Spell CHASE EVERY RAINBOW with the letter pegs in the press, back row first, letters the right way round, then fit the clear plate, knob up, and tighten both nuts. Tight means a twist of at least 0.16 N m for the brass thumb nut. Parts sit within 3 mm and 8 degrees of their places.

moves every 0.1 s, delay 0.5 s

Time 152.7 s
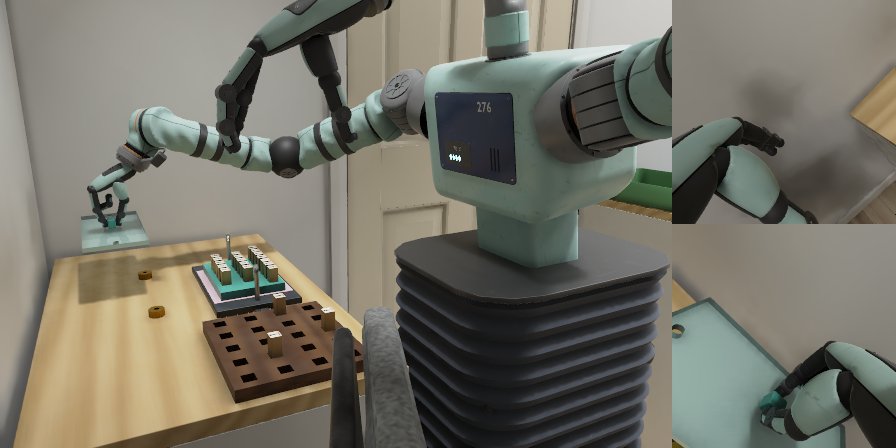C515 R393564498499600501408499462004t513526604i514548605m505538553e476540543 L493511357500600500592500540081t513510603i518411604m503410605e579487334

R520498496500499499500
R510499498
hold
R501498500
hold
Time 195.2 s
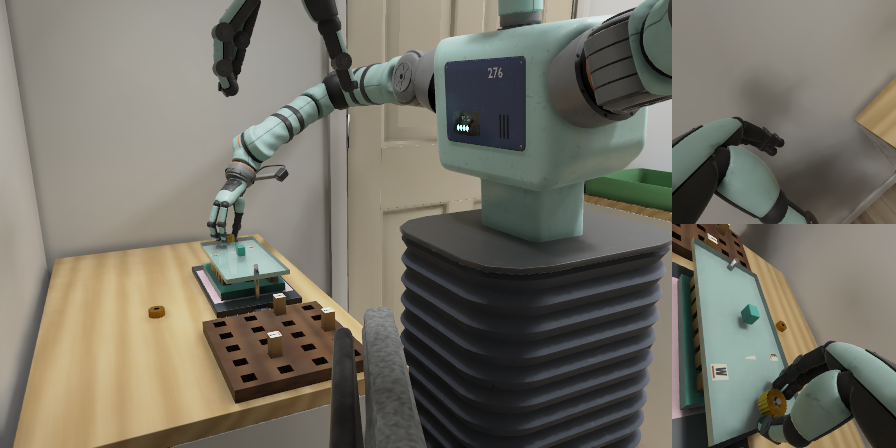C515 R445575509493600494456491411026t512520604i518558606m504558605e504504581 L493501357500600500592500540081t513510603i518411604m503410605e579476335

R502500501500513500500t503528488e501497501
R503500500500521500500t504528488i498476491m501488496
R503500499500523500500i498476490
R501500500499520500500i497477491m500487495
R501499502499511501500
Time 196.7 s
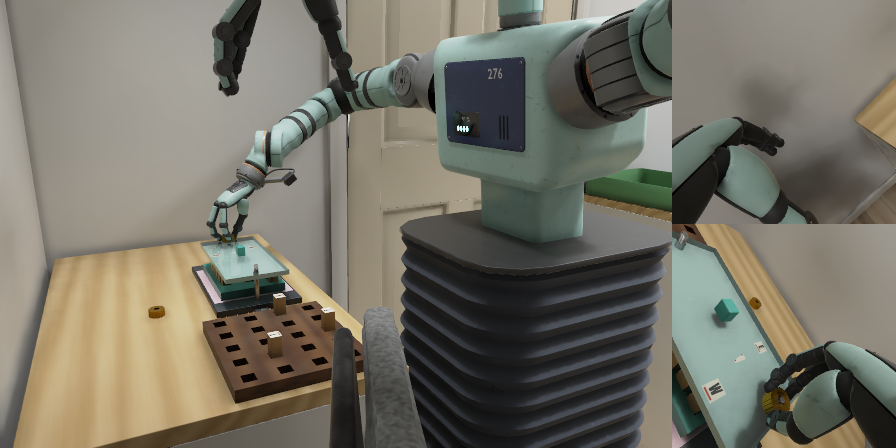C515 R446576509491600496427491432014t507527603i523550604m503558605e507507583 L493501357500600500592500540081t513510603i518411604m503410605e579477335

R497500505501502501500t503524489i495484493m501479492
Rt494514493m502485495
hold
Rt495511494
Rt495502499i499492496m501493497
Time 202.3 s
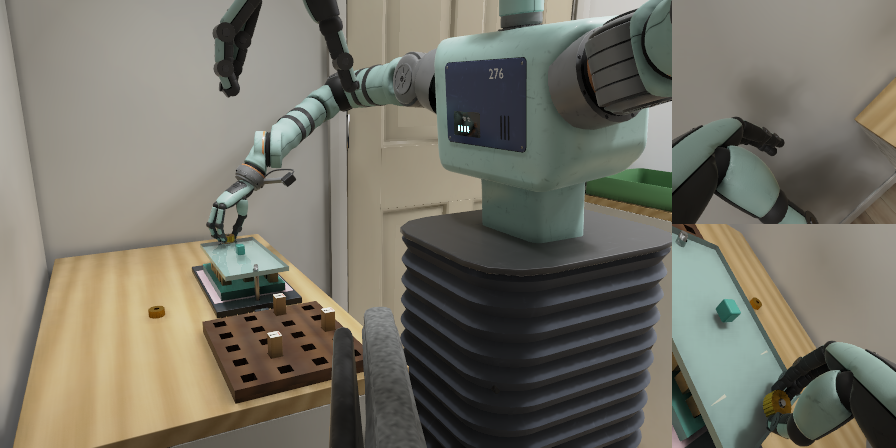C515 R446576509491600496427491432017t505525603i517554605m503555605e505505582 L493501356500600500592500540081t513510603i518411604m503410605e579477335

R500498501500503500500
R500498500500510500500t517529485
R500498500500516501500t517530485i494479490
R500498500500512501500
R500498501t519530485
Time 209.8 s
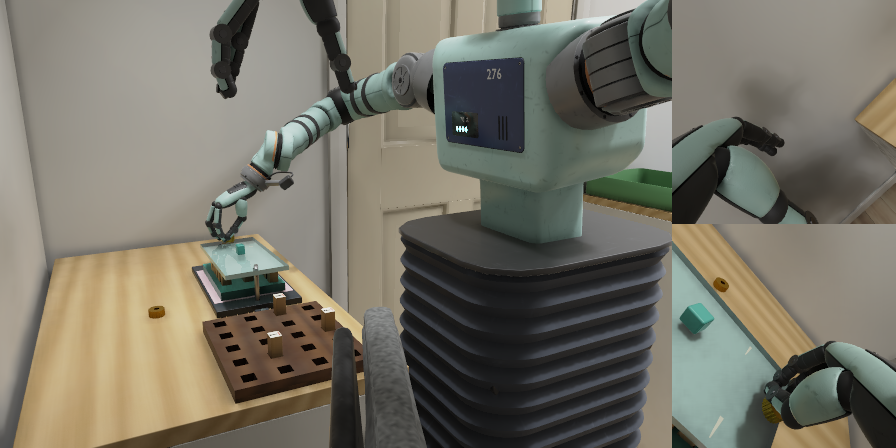C515 R446576508490600498409491460000t525544597i521549604m504556605e506513582 L493501356500600500592500540081t513510603i518411604m503410605e580477335

R500498500t496499500i500499500m500499500
R503490496t498503500i501498500
R505482491t500505500
R510484478501500498500t501505500
R515491464501500495500t502503500i500499500
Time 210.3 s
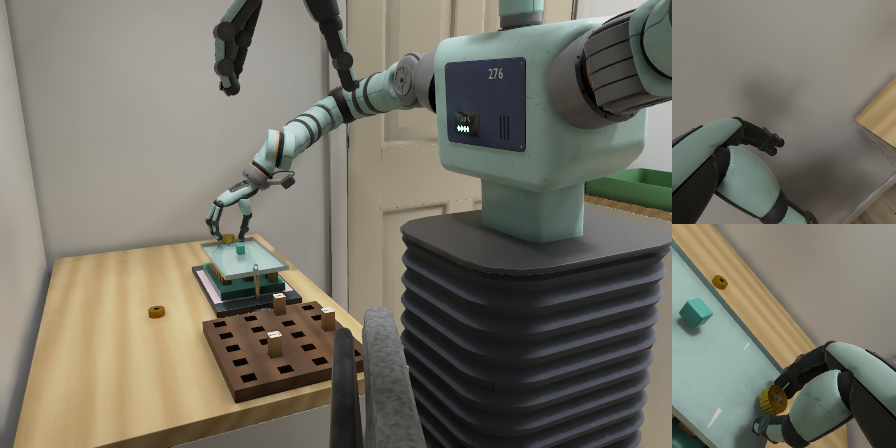C515 R446575510490600499409490460034t514515605i517562605m504560605e507513582 L493501357500600500592500540081t513510603i518411604m503410605e579477335

R517497457500500495500
R517499458500500496500
R514499467500500496500
R510499478
R506499490500500499500
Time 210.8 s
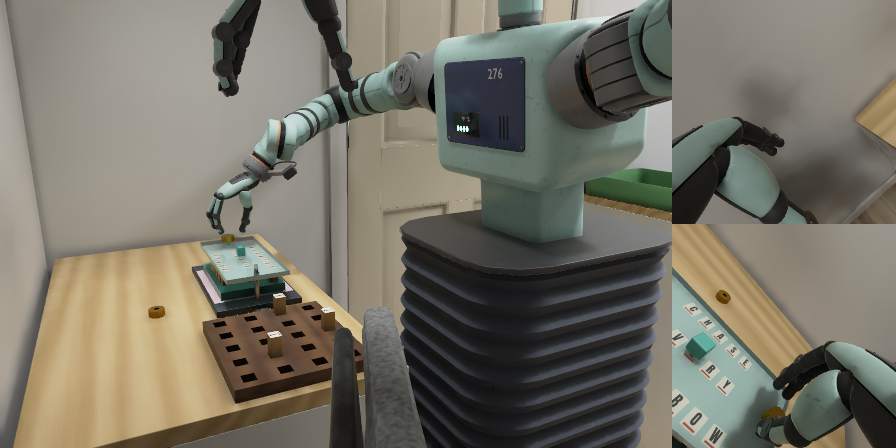C515 R449570502493600500408493460030t511517605i518560606m504559605e504512580 L493501357500600500592500540081t513510603i518411604m503410605e579477335

R503499498
hold
hold
hold
hold
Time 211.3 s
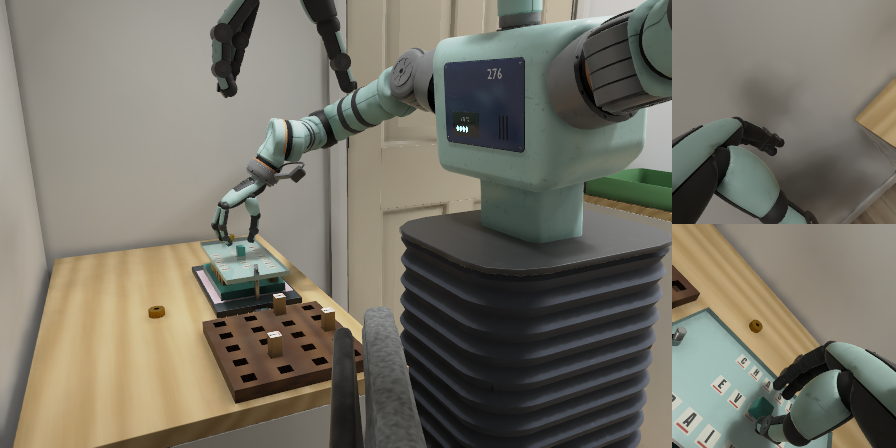C515 R456570485499600500408500461029t513518605i518560606m504559605e494526568 L492501357500600500592500540081t513510603i518411604m503410605e579477335

R498498498500496500500t500496500i500504500m500505501
R495498495500492500500
R492498492500489500500i500504500
R490499489500486500500
R490499488500484500500
R489498488500483500500
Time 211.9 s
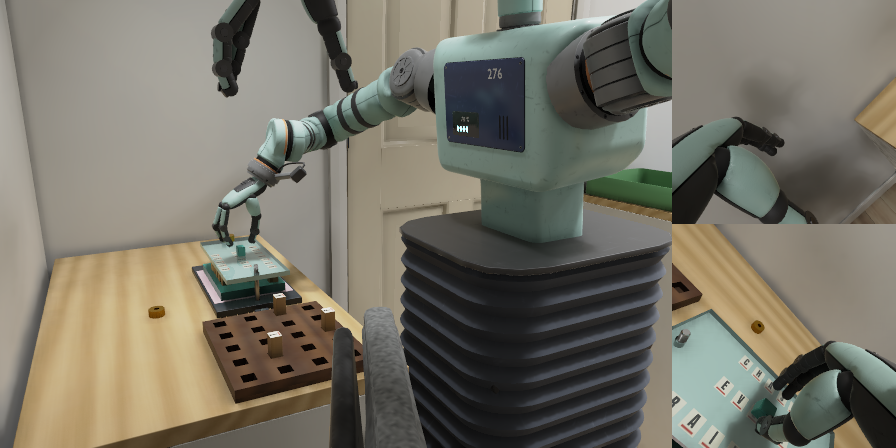C515 R456570484500600500408500460029t513518605i518560606m504559605e494527567 L493501357500600500592500540081t513510603i518411604m503410605e579477335

R489499488499483500500
R489499488499483500500
R489499488500483501500
R490501488500483501500
R490502488499483500500
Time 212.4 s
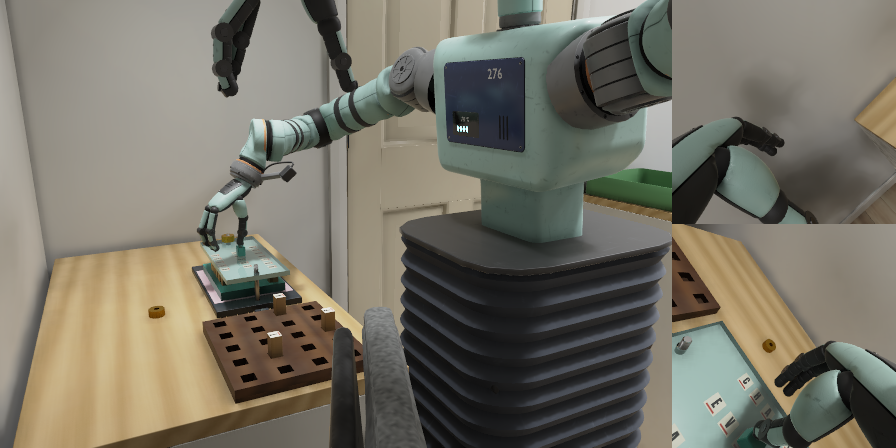C515 R451570479500600501422501438037t513515605i518564606m504564606e491526565 L493501357500600500592500540081t513510603i518411604m503410605e579477335

R490501489499483500500
R490502489500484500500
R489505488500485500500
R484510483500489501500
R478516476500494501500
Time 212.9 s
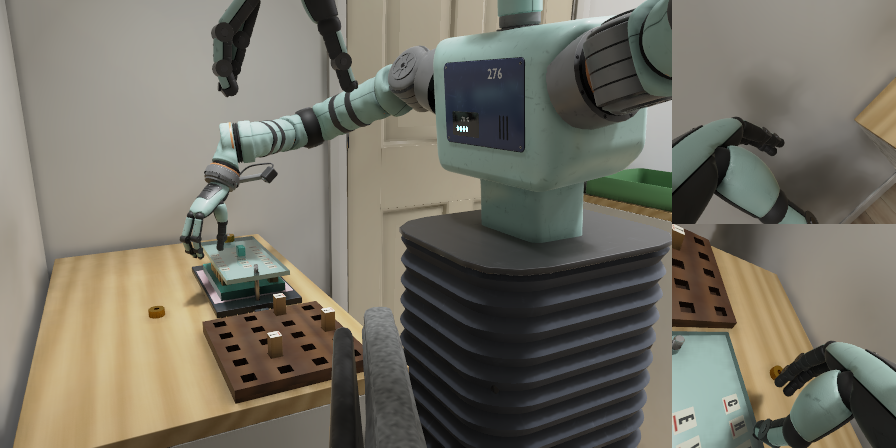C515 R444571472500600501447500415037t513515605i518564606m504564606e486525559 L493501357500600500592500540081t513510603i518411604m503410605e580477335

R476522474
R478524476
R484520482
R490514489
R496506495
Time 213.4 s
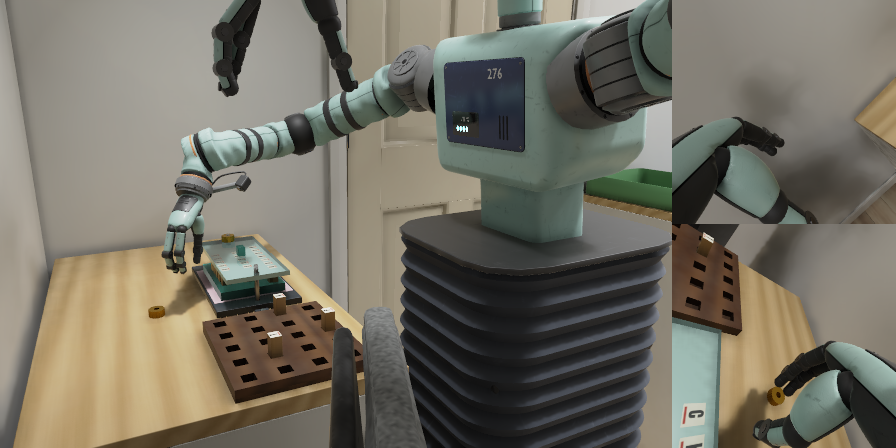C515 R436576463500600500471500404037t513515605i518564606m504564606e481528549 L493501357500600500592500540081t513510603i518411604m503410605e580477335

hold
hold
hold
R500502502t500505500i500496500m500496500
R499506502t500507500i500494500m500494500
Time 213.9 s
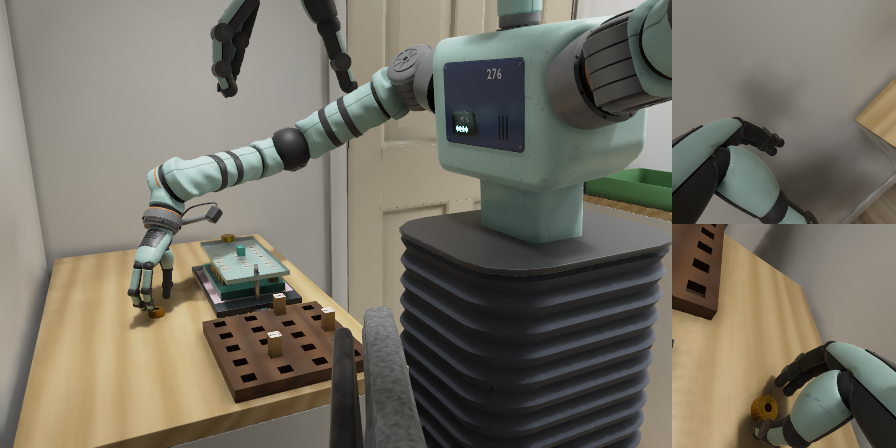C515 R426587453500600500472500404037t513515605i518564606m504564606e478534531 L493501357500600500592500540081t513510603i518411604m503410605e580477335

R500508501
R501507501t500506500i500494500m500494500
R501504501t500505500i500494500m500494500
Rt500505500i500494500m500494500
Rt500500499i500499499m500494499
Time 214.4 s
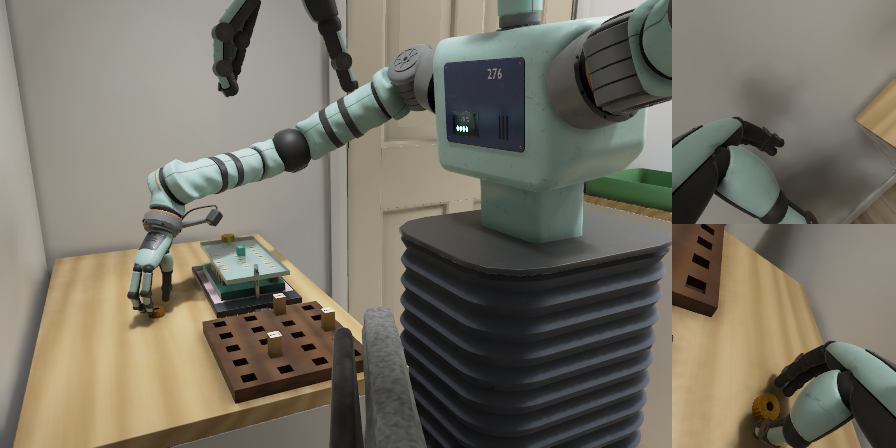C515 R426588453500600500471500404034t513516605i518562606m504563606e478535531 L493501357500600500592500540081t513510603i518411604m503410605e580477335

Rt501506499i500495499m500498499
Rt501514496i499491497m500496498
R500497501t502521493i499487496m500495497
R501490501t502522493
R502479501i500487496m500493497
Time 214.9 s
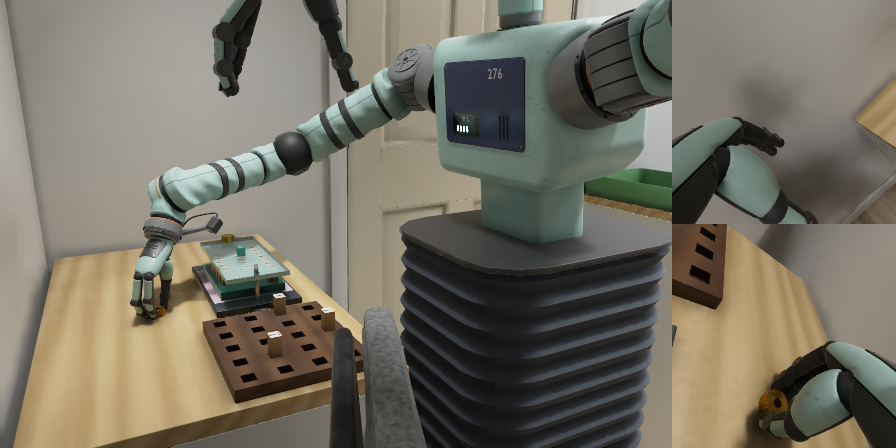C515 R426591453500600500471500404021t512522605i518556606m504555606e478536530 L493501357500600500592500540081t513510603i518411604m503410605e580477335

R506467502500499500500
R513460503500498500500
R524463505500494499500
R533468507500489499500
R540476508500488499500
R545485509500488499500
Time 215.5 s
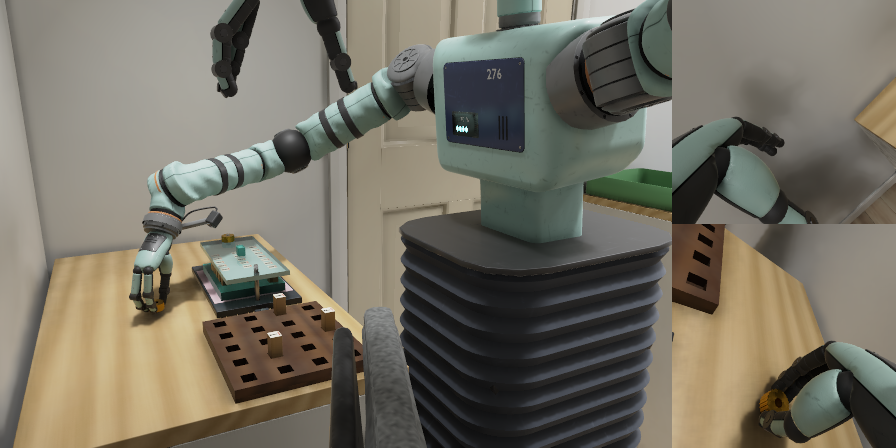C515 R426587453499600500471500404018t513524604i518554605m503554605e478534531 L492501357500600500592500540081t513510603i518411604m503410605e580477335

R547491509500487499500
R547495509500487499500
R545498509500488499500
R540502508500489499500
R527508506500492499500
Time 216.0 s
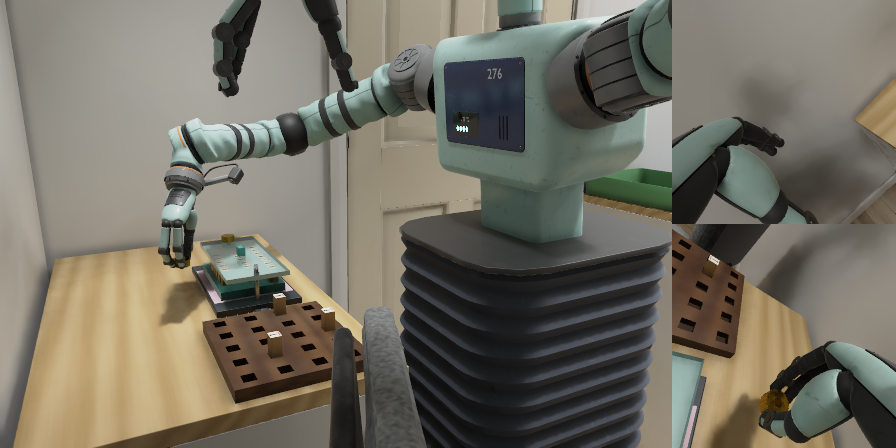C515 R440569456499600500484500401018t512524604i519554605m503554605e477527543 L493501357500600500592500540081t513510603i518411604m503410605e580477335

R513512503
R505508500
R502502500
R501499501500500499500
hold
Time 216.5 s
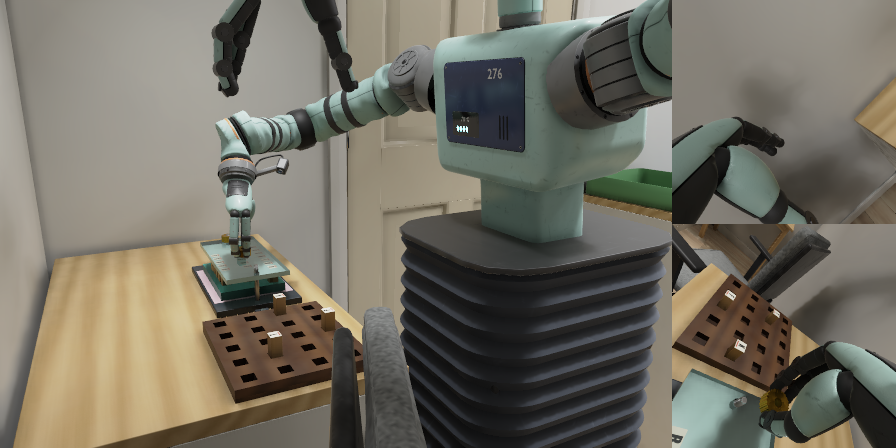C515 R464568461498600500507500400018t512524604i519554605m503554605e482525553 L493501357500600500592500540081t513510603i518411604m503410605e580477335

hold
R501499501
hold
R500500501
R500501501
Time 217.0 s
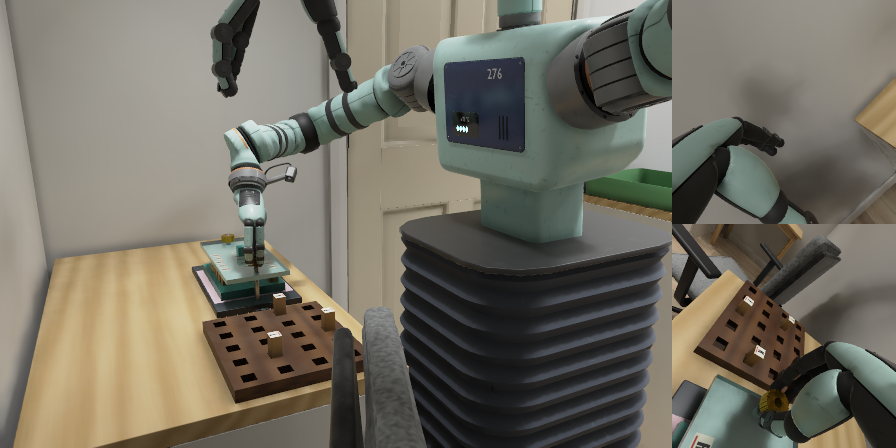C515 R467571461500600500510500400018t512524604i519554605m503554605e483527554 L492501357500600500592500540081t513510603i518411604m503410605e580477335

R501502501
R501503501
R501503501
R501503501t503520493i498486495m501494498
hold
hold
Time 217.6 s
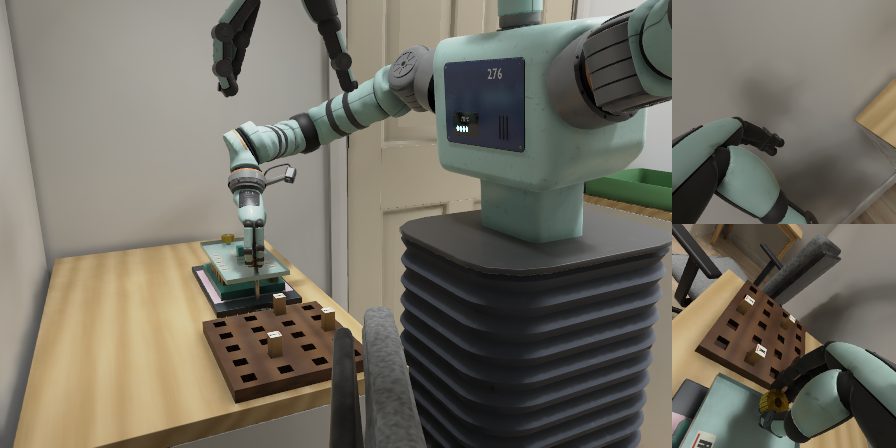C515 R467572461500600500510500400018t512524604i519554605m503554605e484528554 L493501357500600500592500540081t513510603i518411604m503410605e580477335

hold
Rt502510498i499493498m500496499
Rt500499500i501500500m500499500
Ri500501500m500501500
R501499501t500499500i500501500m500502500
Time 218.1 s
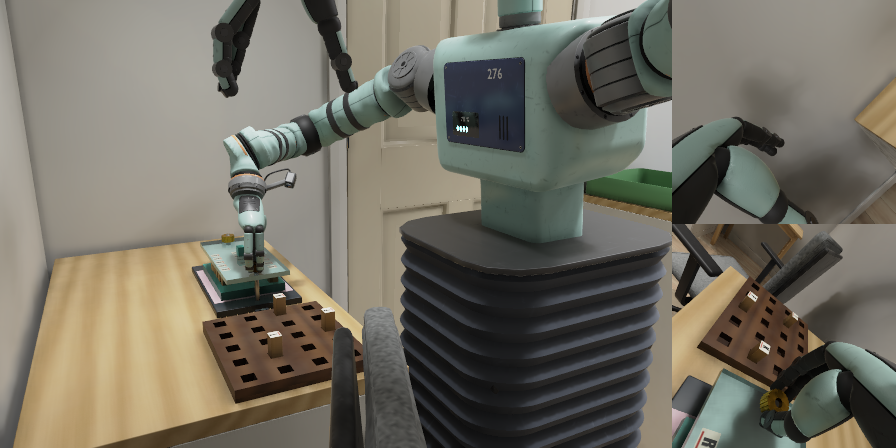C515 R467574461500600500510500400018t512524604i518554605m503554605e484529554 L493501357500600500592500540081t513510603i518411604m503410605e580477335

Rt500498500i500502500m500502500
Rt500497500i500502500m500503500
Ri500503500m500503500
R501499500
Rt501499500
hold
R500498504t501500500
R499498510i500499500m500499500
R492498509
R479499502i499497499m501497499
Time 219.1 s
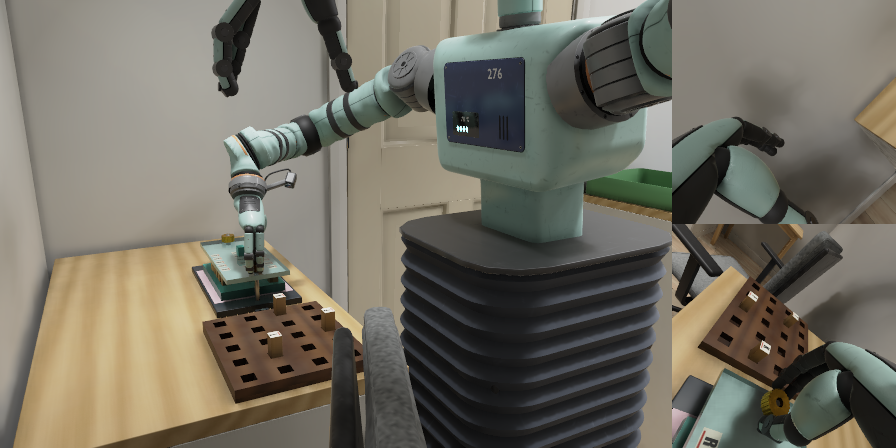C515 R467574462500600500510500400028t512519605i518559606m503560606e484529554 L493501357500600500592500540081t513510603i518411604m503410605e580477335

R481500493i498493499
R497500484i498492498
R516499485i500498500
R532497494
R533498507i501501501
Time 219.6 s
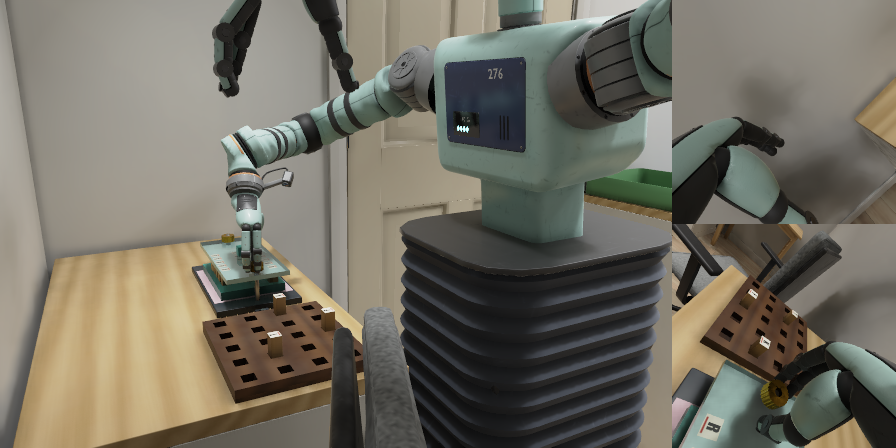C515 R464574463500600500510500401031t513519605i519566606m503560606e485528556 L493501356500600500592500540081t513510603i518411604m503410605e580477335

R524498518t507507500i500501500
R504498519
R483499511t501502500
R471500502
R465500497
